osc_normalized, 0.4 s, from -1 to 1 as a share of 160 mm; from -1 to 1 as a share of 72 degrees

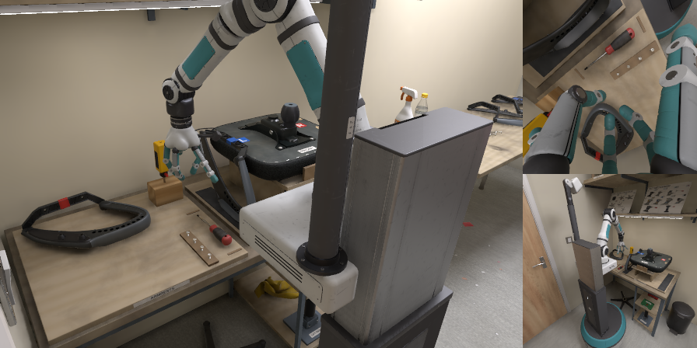R 550 151 238, -1 -1 -100, 0 100 -1, 31, tips 0 -23 147, 112 -36 130, 14 19 147, -14 19 147, -113 -37 129. Base. Camera -438 608 791, 71 -53 -46, -59 -81 2

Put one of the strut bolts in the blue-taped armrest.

[-0.059, 0.097, -0.653, 0.000, 0.000, 0.000, 0.73, 0.000, 0.024, -0.001, -0.008, 0.002, 0.002, -0.005, -0.010, 0.001, 0.013, -0.016, 0.001, 0.001, 0.001, -0.006, 0.000, 0.000, 0.000]
